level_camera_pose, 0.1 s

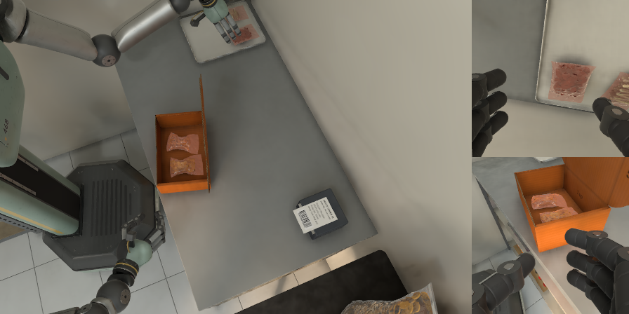R -244 1017 220, 19 43 88, 98 -4 -19, 30, tips 0 -24 144, 23 23 146, 0 23 146, -23 23 146. L -33 1042 928, 35 93 9, -44 8 90, 83, tips 0 51 145, 23 -50 147, 0 -50 147, -23 -50 146. Base. Camera 1929, 0 93 37, 100 0 0
R439754305519543588598496481030t500500500i500500500m500500500r500500500 L492760482535593509456508590083t500500500i500500500m500500500r500500500 B500500500

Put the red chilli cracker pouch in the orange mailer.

L500760492532594509452508588083
